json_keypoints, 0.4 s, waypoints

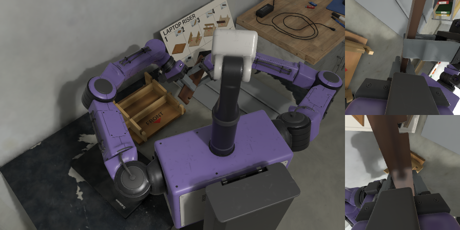R 521 -108 187, 36 62 -70, -46 -53 -71, 51. L 478 -73 179, -46 -53 -71, -47 -54 70, 16. Base. Camera -364 242 1113, 61 -17 -77, -31 -95 -4
{"right": {"points": [478.1, -181.9, 270.5, 537.9, -88.9, 211.8, 505.0, -127.0, 161.2]}, "left": {"points": [532.9, -9.2, 265.1, 469.7, -82.5, 192.0, 486.5, -63.0, 166.8]}, "base": [0.0, 0.0, 0.000]}

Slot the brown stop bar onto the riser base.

{"right": {"points": [477.4, -182.8, 272.2, 541.9, -84.5, 220.7, 499.8, -133.2, 155.9]}, "left": {"points": [532.9, -9.1, 265.2, 473.4, -78.1, 186.4, 482.7, -67.2, 172.4]}, "base": [0.2, 0.0, 0.000]}
